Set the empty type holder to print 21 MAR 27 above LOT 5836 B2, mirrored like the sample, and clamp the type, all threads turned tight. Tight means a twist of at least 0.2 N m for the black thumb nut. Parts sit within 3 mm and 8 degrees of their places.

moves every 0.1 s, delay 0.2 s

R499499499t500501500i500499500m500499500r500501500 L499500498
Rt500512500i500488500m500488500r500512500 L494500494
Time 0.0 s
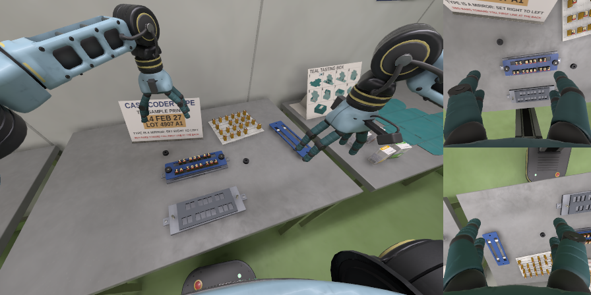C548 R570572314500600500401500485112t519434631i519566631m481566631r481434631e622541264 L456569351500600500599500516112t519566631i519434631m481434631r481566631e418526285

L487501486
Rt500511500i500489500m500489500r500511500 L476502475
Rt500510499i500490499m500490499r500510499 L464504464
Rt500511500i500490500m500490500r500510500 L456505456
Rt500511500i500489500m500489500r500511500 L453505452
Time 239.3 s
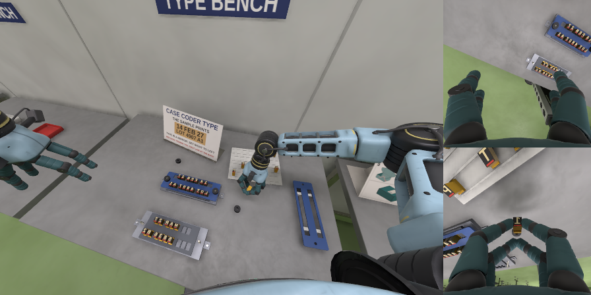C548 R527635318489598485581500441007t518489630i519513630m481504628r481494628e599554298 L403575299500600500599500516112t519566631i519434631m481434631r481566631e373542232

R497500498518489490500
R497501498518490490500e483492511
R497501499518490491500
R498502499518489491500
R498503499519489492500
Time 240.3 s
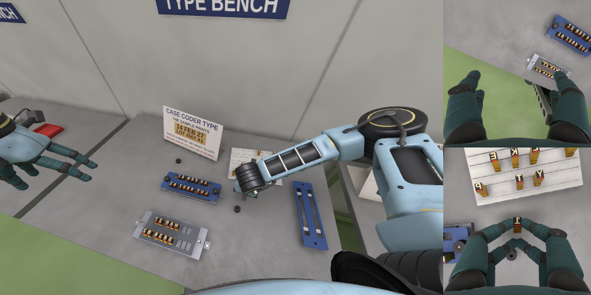C548 R525638319512592537595500469007t518489630i519513630m481504628r481494628e586552306 L403575299500600500599500516112t519566631i519434631m481434631r481566631e373542232

R500522500504498499500t500513494i500476487m500485491r500515491
R501518499t500510496i500481490m500489494r500511494
R501511499t500512495i500477488m500486492r500514492
R501504499t500515493i500474486m500483490r500518490
Rt500510496i500482491m500490495r500510495
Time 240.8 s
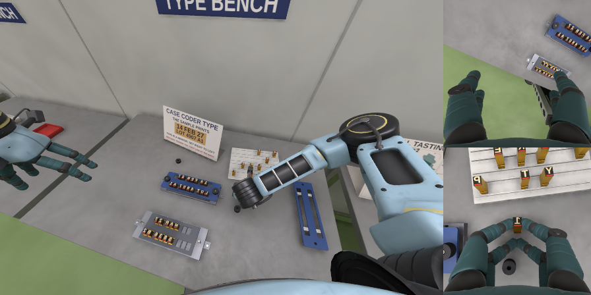C548 R525646320513589544596500472008t518488630i519513630m481505628r481494628e583557307 L403575299500600500599500516112t519566631i519434631m481434631r481566631e373542232

Rt500508498i500485494m500493497r500507497
hold
R501500499t500508497
R502503499i500486494m500493497r500507497
R502506499i500487494m500494497r500506497
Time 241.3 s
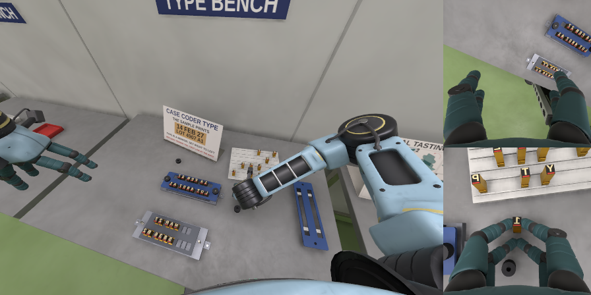C548 R525646320513589543596500472009t518487631i519512631m481505628r481493628e583557308 L403575299500600500599500516112t519566631i519434631m481434631r481566631e373542232

R502506499t500507497i500488494m500495497
R501505499r500505497
R500503498i500488495r500505498
R500502497
R500502495t500508497i500487494m500494497r500507497
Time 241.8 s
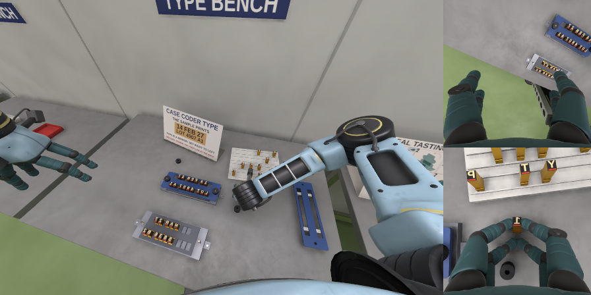C548 R525648320513589543596500472009t518488631i519513630m481506628r481493628e582559308 L403575299500600500599500516112t519566631i519434631m481434631r481566631e373542232

R500502495t500511496i500483492m500490495r500510495
R500502495t500513494i500480490m500487493r500513493e496498502
R500502496t500515493i500477488m500484491r500516491e495498502
Rt500516492i500474486m500482489r500518489e497500501
R500501497t500518491i500471483m500479487r500521487
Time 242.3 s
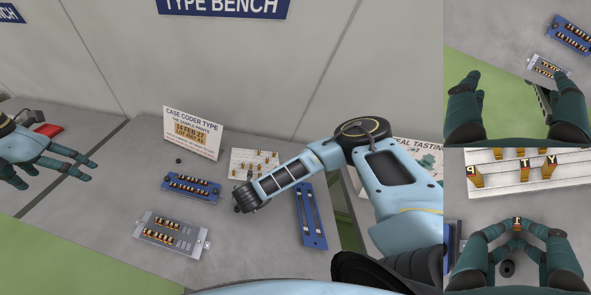C548 R525649318512589544596500472008t519488630i519513630m481505628r481494628e581559308 L403575299500600500599500516112t519566631i519434631m481434631r481566631e373542232

Rt500519490i500470482m500478486r500522486
Ri500469481m500477485r500523485
R501501499
Rt500519490
Rt500510496i500483493m500488494r500512494
Rt499500500i500501500m500501500r500499500
Rt500498500i500502500m500502500r500498500
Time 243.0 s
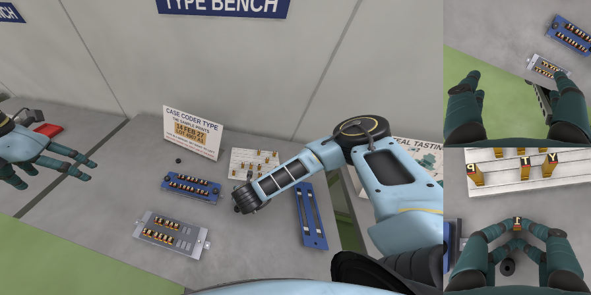C548 R525648318513589544596500472008t519489630i519512630m481505628r481494628e581559308 L403575299500600500599500516112t519566631i519434631m481434631r481566631e373542232

Rt500496500i500504500m500504500r500496500
Rt500491500i500508500m500511501r500490501
Rt500490500i500510500m500516502r500486502
Rt500493501i500506501m500519504r500483504
Rm500518504r500483504
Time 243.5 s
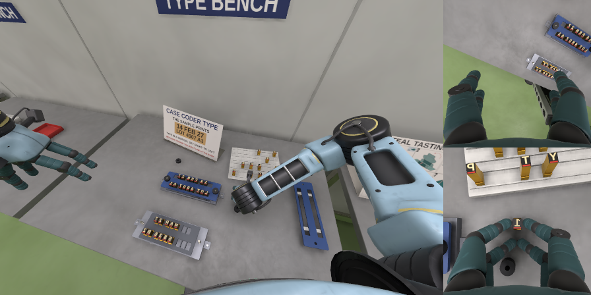C548 R525648318512589543596500472024t519480630i519520631m481512628r481488628e581559308 L403575299500600500599500516112t519566631i519434631m481434631r481566631e373542232

Rm500516503r500485503
Rm500514503r500486503
Rm500512502
hold
R502502500m500508502
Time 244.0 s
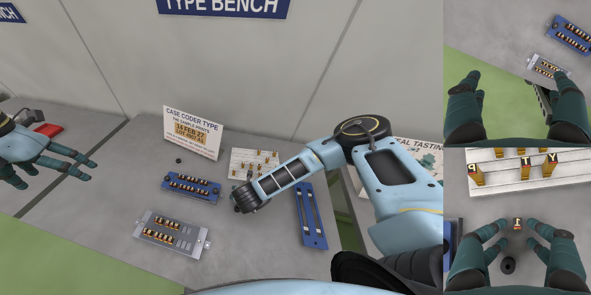C548 R525648318512589543596500472030t519477631i519523631m481526631r481474631e581558308 L403575299500600500599500516112t519566631i519434631m481434631r481566631e373542233

R502500500m500506502r500493502
R502496500m500504502r500495502
R502492500m500502501r500497501
R501487500m500497500r500502500
R501483499m500493499r500506499
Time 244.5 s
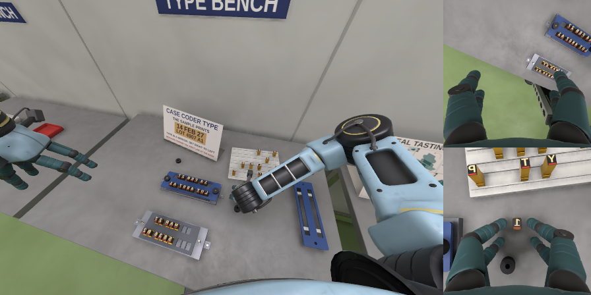C548 R525647318513589543596500472030t519477631i519523631m481532633r481469633e582557308 L403575299500600500599500516112t519566631i519434631m481434631r481566631e373542232

R501485499m500492499r500507499
R501490499m500494499r500506499
hold
hold
hold
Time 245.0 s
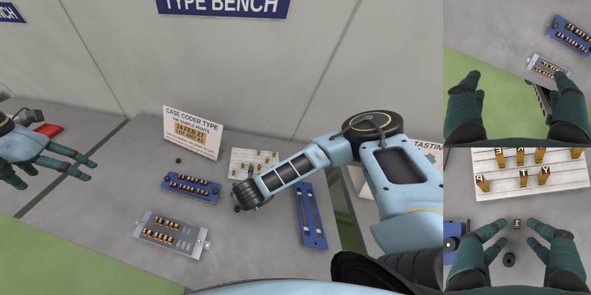C548 R525642318512589543596500472030t519477631i519523631m481524632r481476632e583555308 L403574299500600500599500516112t519566631i519434631m481434631r481566631e373542232

hold
R499498499497505501500t500501500i500499500m500499500r500502500
R498497500493512503500t500505499i500492498m500492498r500509498
R497495502488521505500t500503500i500497500m500497500r500503500
R496494503485528508500t500506498i500490497m500490497r500510497
R496493504483532510500t500500501i500501500m500501500r500499500
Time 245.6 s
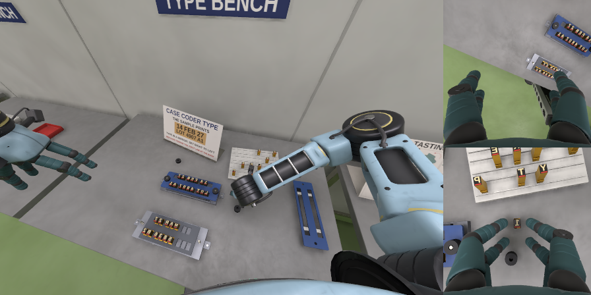C548 R524641318515592536592500461023t519480631i519519631m481519631r481481631e583555307 L403575299500600500599500516112t519566631i519434631m481434631r481566631e373542232

R497493505482534513500t500499500e513501494
R497493505483535515500t500498501i500504501r500496501
R498493506485536517500m500502501
R499493505487536518500
R501493506489536519500
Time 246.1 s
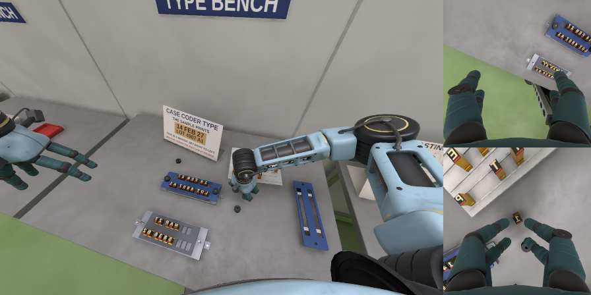C548 R522639319507600506562500422023t519480631i519519631m481520631r481481631e589556304 L403575299500600500599500516112t519566631i519434631m481434631r481566631e373542232

R502494506491535521500
R503494506493535522500
R503495504495535522500
R504496504497535522500
R504499502500532520500
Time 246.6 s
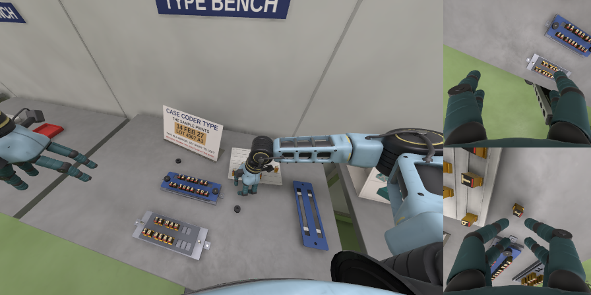C548 R522636322476597497514501401023t519480631i519520631m481520631r481481631e602559295 L403575299500600500599500516112t519566631i519434631m481434631r481566631e373542232

R504501502501529518500
R503505501502522514500
R502507500502516510500
R502506499501509506500
hold
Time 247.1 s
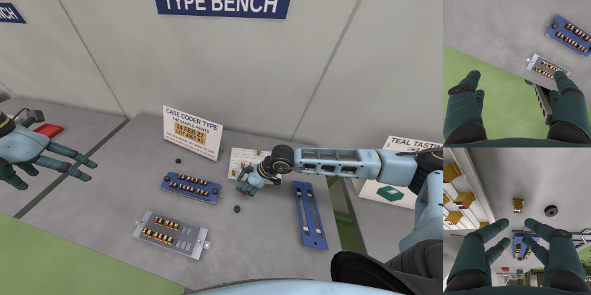C548 R522637323455589512475500403023t519480631i519520631m481520631r481481631e611561285 L403575299500600500599500516112t519566631i519434631m481434631r481566631e373542232

hold
hold
R500506498500499500500
R501511497501498500500e497502503
R501516497e496501505
